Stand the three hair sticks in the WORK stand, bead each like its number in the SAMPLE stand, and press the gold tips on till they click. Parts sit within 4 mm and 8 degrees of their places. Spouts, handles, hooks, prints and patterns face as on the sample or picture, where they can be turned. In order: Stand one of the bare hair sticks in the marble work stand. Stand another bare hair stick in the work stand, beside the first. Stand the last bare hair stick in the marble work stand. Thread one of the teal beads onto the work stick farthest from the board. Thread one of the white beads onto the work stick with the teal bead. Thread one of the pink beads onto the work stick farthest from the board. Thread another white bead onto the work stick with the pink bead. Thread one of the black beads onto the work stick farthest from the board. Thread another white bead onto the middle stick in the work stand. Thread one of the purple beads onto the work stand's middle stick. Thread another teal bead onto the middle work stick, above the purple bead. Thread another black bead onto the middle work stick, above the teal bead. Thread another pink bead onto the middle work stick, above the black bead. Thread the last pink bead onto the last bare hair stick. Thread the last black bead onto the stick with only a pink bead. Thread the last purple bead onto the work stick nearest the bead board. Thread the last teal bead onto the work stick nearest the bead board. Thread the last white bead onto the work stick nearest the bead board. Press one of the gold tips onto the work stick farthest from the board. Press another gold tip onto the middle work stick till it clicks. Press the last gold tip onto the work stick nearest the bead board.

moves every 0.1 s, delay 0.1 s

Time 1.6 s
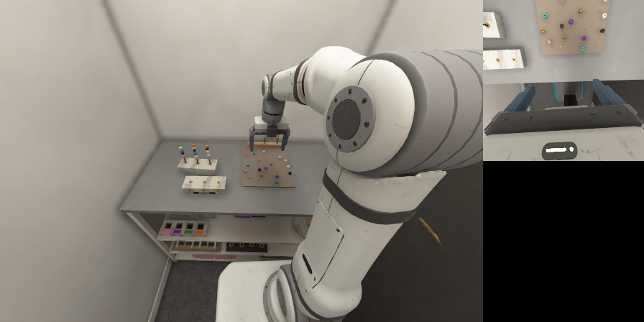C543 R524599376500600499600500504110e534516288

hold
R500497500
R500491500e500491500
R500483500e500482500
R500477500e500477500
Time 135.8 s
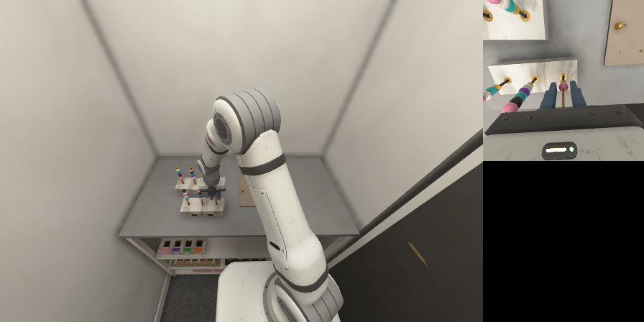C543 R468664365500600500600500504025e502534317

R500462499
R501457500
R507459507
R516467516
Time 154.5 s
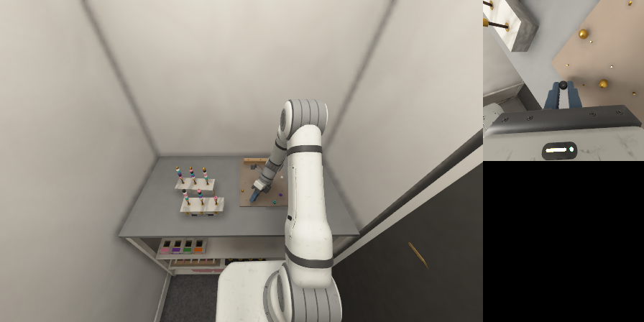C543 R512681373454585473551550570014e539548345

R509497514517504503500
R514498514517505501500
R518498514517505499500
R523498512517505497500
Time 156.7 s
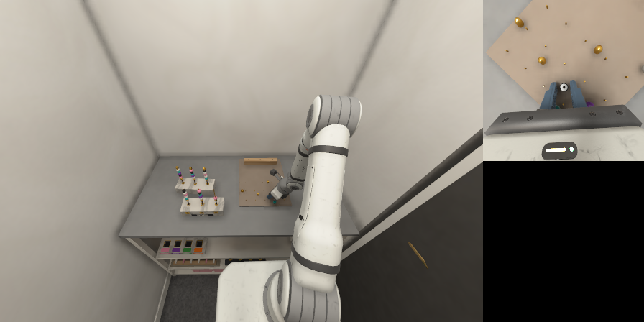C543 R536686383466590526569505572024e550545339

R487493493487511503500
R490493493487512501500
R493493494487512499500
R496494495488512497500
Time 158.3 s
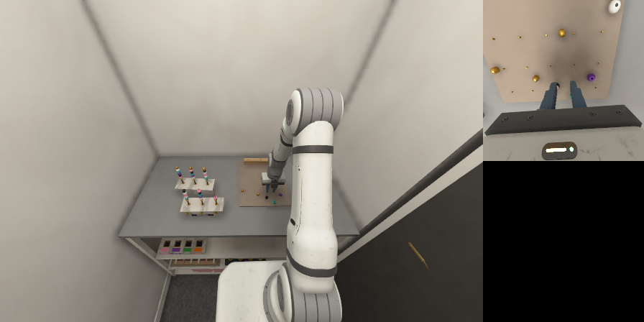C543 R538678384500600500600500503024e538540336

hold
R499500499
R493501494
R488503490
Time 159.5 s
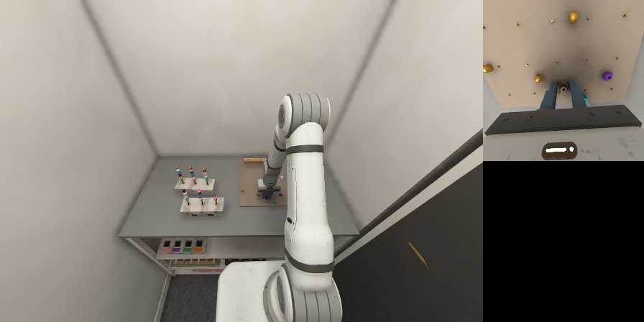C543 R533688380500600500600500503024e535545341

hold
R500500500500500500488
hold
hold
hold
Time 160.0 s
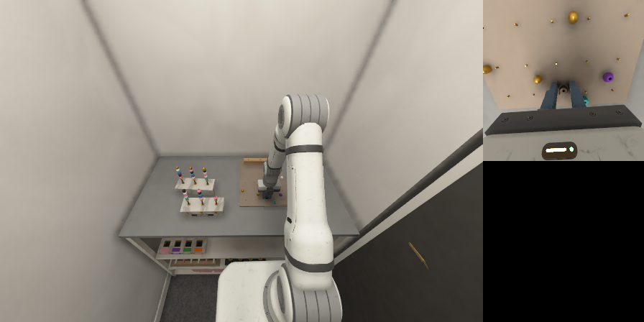C543 R533688381500600500600500503015e535545341

hold
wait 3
R500488499
R499475499
R493468498
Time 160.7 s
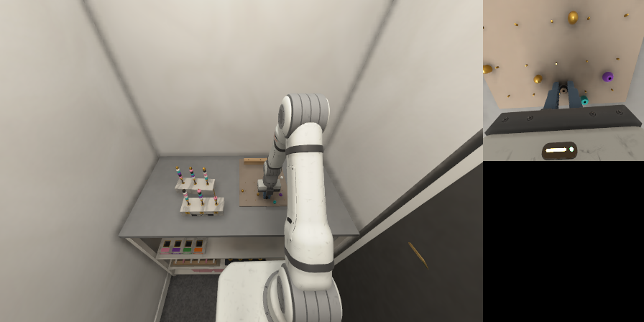C543 R533685380500600500600500503015e535542337

R486468497
R473469494
R462469491
R455470489
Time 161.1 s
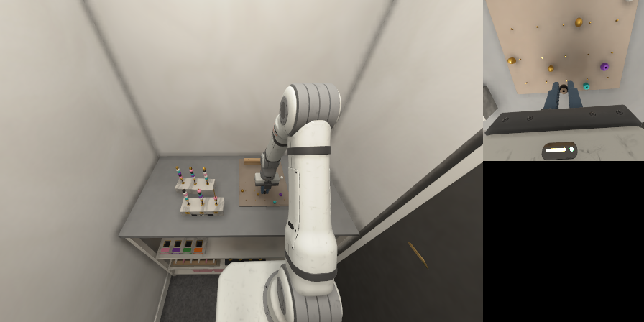C543 R525671378500600500600500503015e529533327

R454471490
R455471490
R455471490
R454471489
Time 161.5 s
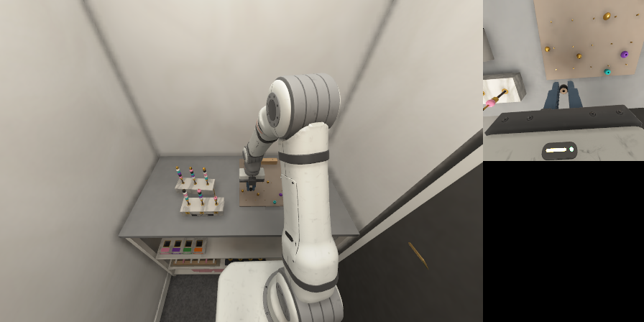C543 R506659374500600501600500503015e522527316

R454471490
R454471490
R454473490
R453477489
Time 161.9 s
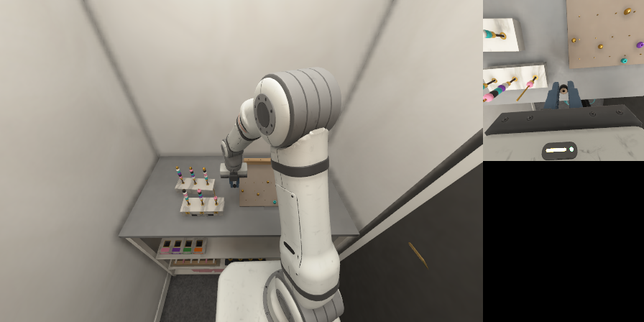C543 R486646369500600501600500503015e516524308

R454482490
R464492492
R477501495
R489504498
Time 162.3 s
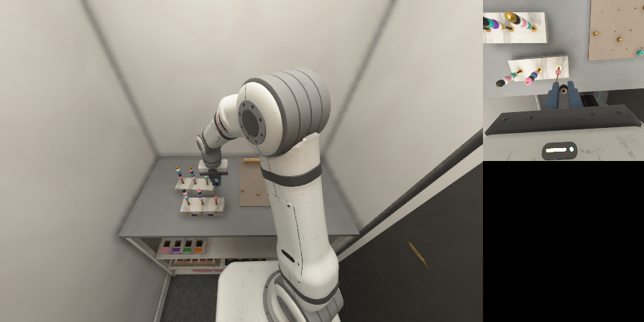C543 R469641365501600500600499503015e511525306

hold
hold
hold
R500507501
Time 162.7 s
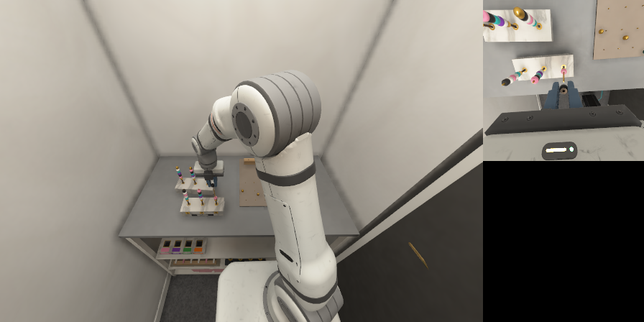C543 R467642365500600500600500503015e510525306

R501513501
R501513501
R501509500
R500507499
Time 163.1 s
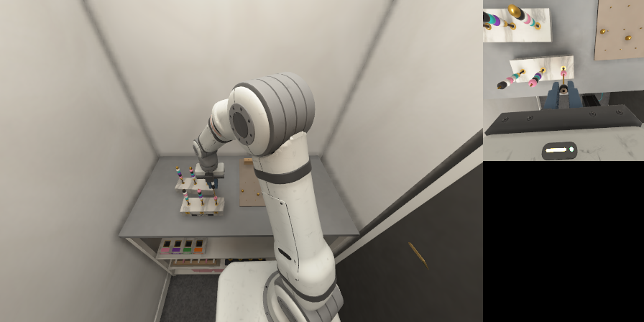C543 R468646365500600500600500503015e509527308

R500508500
R500512500
R500517500
R500523500
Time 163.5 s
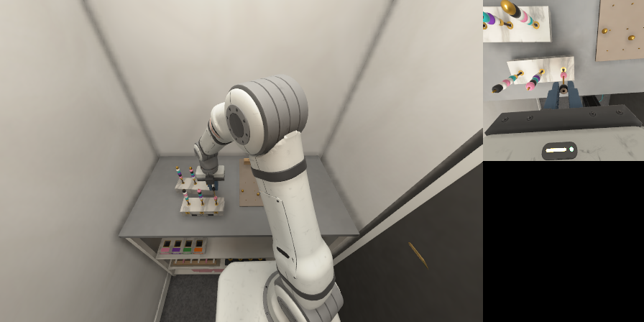C543 R468650365500600500600500503015e507528311

R500527500
R500526500
R500521499
R500512499
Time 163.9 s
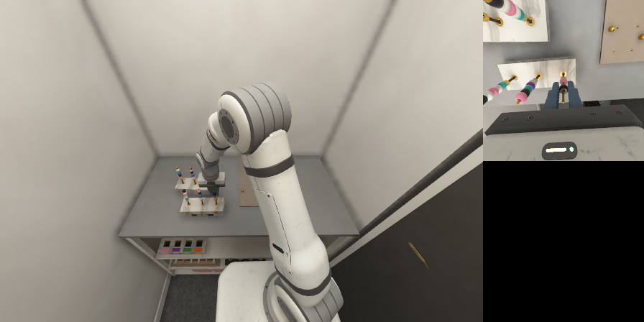C543 R468661365500600500600500503015e503533316

hold
hold
hold
R500500500500500500508
hold
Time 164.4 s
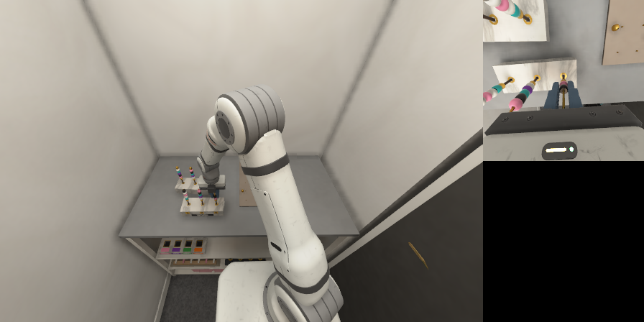C543 R468663365500600500600500503015e503533317

hold
hold
R500492500
R500478500
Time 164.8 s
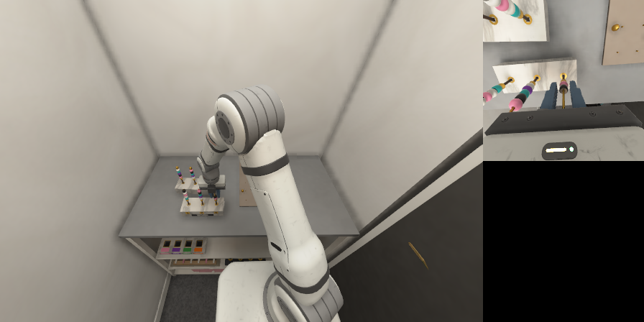C543 R468663365500600500600500503023e503533316

R501465500
R502458500
R511462502500500500505
R528473506
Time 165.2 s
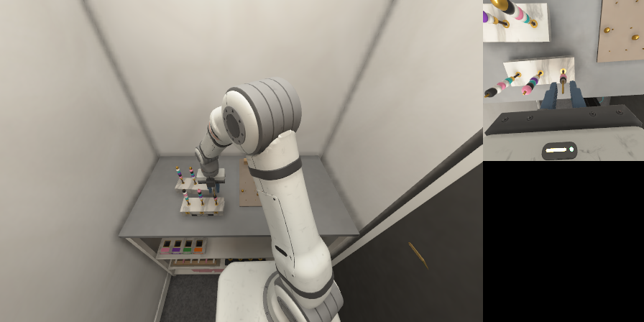C543 R468648365500600501600500503023e510526308

R544488510
R551502511
R552513511
R552519511
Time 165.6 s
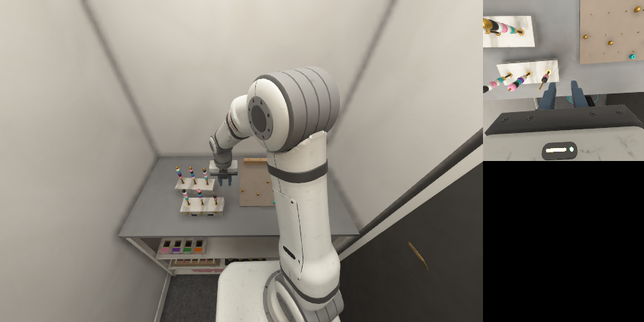C543 R486645369499600500600501503028e519524308

R552522511
R551522511
R551522511
R551522511
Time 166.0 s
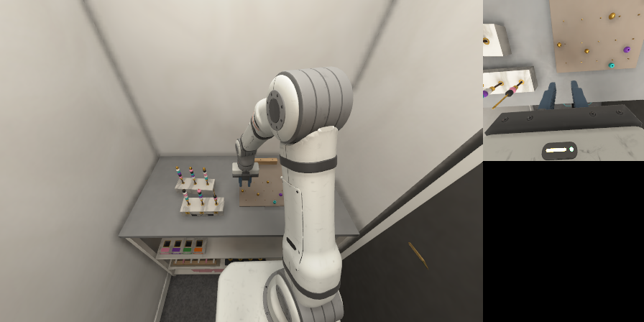C543 R508654374499600500600501503028e526526315

R551522511
R551522511
R551522511
R552521511
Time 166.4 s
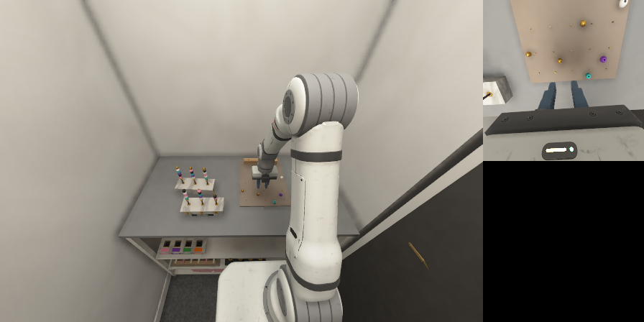C543 R530663379499600500600501503028e535531324

R549521511
R544523510500500499500
R533523508
R520522504
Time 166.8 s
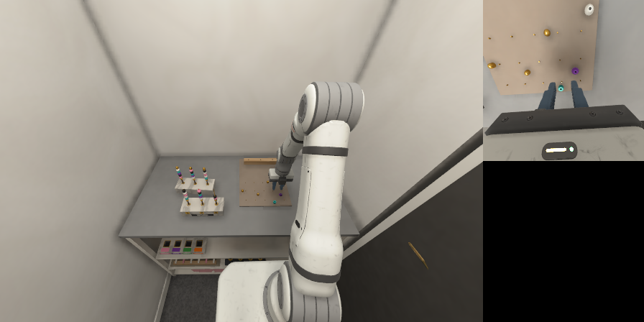C543 R549673384499600500600501503028e545538333

R509515502
R503507500
hold
hold
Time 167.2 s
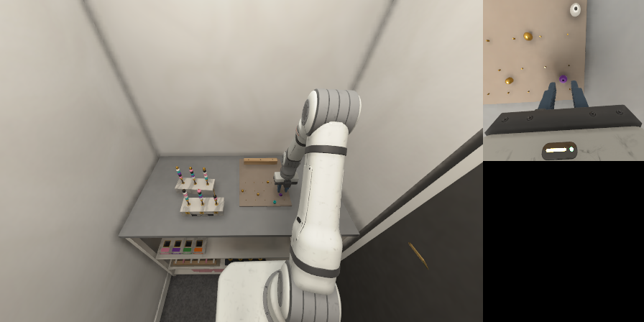C543 R553678385500600500600500503028e547541336

hold
R499508500
R499515500
R500518500
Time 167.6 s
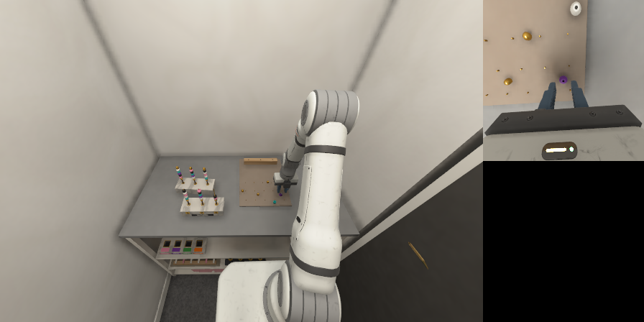C543 R553681385500600500600500503028e547542338

R500517500
R500514499
R500509500
R500505500
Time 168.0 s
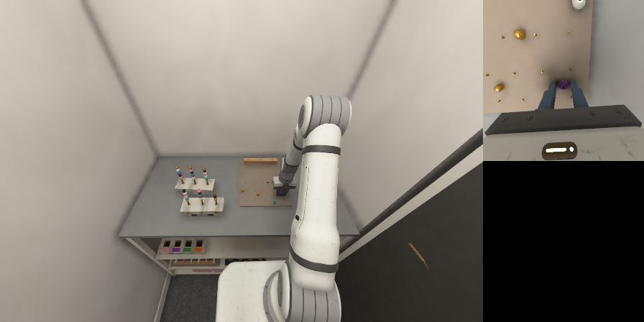C543 R553687384500600500600500503028e547546342

R500501500
hold
R500499500500500500488
hold
R500500500
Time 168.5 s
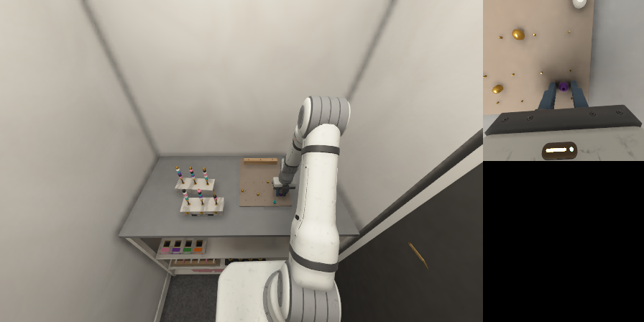C543 R553688385500600500600500503024e547547342

hold
hold
hold
R500489500
R499477500
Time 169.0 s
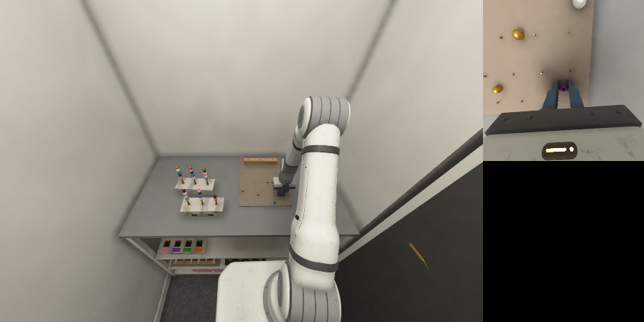C543 R553686384500600500600500503018e547546341

R494470498
R486471496
R473473494
R461475492
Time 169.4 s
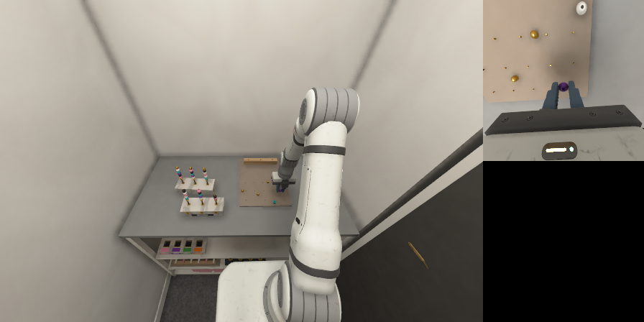C543 R547674383500600500600500503018e542537333

R455477489
R454478489
R454478489
R453478490
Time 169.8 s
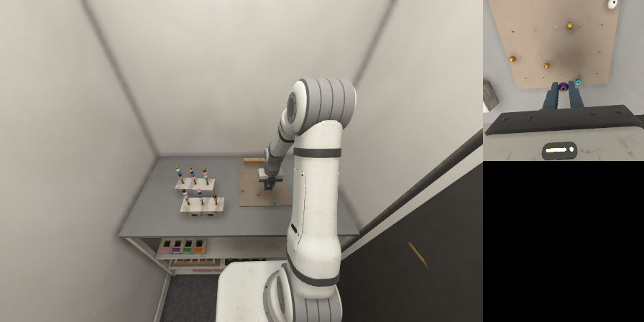C543 R528664378500600500600500503018e532531324

R453478489
R453479489
R454479489
R454478490
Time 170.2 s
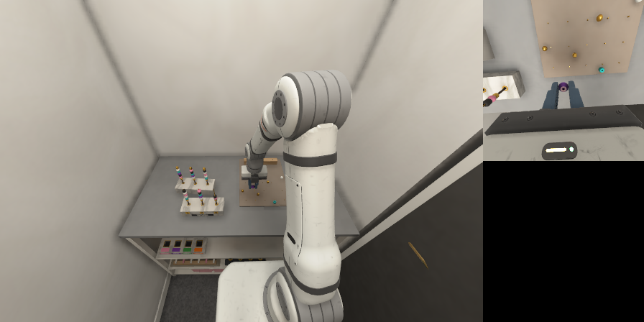C543 R508655374501600500600499503018e524526315

R453478490
R453478490
R453479489
R453480489
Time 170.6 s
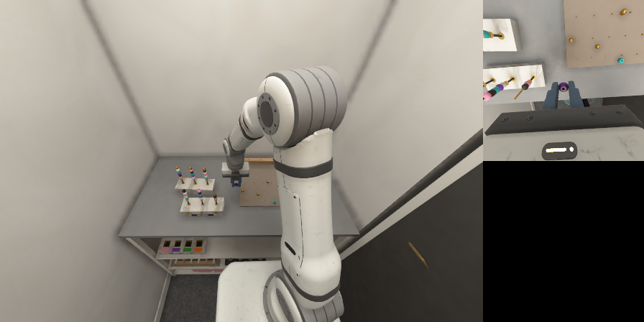C543 R488646369501600500600499503018e518524308

R454482490
R457485491
R466493492
R478501495
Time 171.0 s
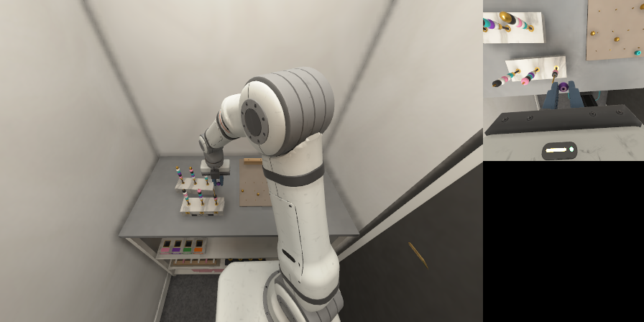C543 R470640365501600500600499503018e512524305

R490503498
hold
hold
hold
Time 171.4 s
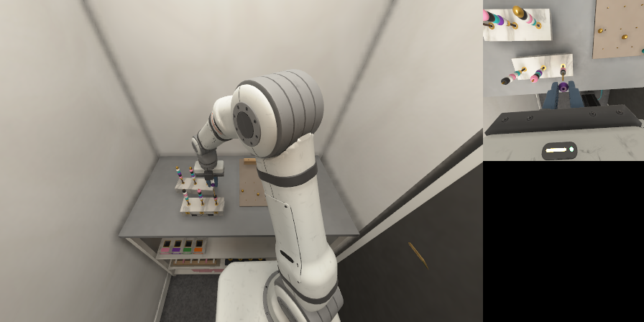C543 R468641364500600500600500503018e511525305

R499508500
R499515500
R499515500
R500510500
